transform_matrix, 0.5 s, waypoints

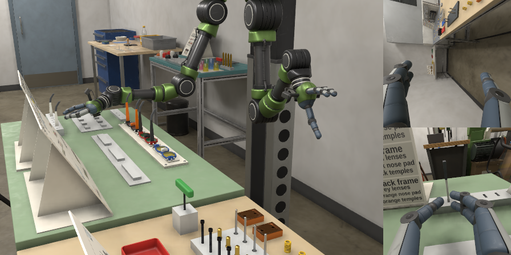R 802 -170 951, 97 -3 -23, -3 -100 0, 11, tips 0 -15 146, 12 14 146, -12 14 147. L 163 690 1087, 17 94 -31, -5 -31 -95, 126, tips 0 75 145, 12 -74 147, -12 -74 147. Base. Camera 1010 1641 1429, -38 -88 -30, -91 40 -2
right matrix: 0.230 -0.035 0.972 0.802 -0.013 -0.999 -0.033 -0.170 0.973 -0.005 -0.231 0.951; gripper: 0.011; thumb: 0.000 -0.015 0.146; index: 0.012 0.014 0.146; middle: -0.012 0.014 0.147
left matrix: 0.985 -0.054 0.165 0.163 -0.174 -0.306 0.936 0.690 0.000 -0.950 -0.311 1.087; gripper: 0.126; thumb: 0.000 0.075 0.145; index: 0.012 -0.074 0.147; middle: -0.012 -0.074 0.147
base: 0.000 0.000 0.000

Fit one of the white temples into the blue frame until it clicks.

right matrix: 0.231 -0.050 0.972 0.842 -0.015 -0.999 -0.048 -0.173 0.973 -0.003 -0.231 0.941; thumb: 0.000 -0.015 0.145
left matrix: 0.985 -0.053 0.165 0.163 -0.174 -0.307 0.936 0.690 0.001 -0.950 -0.312 1.087
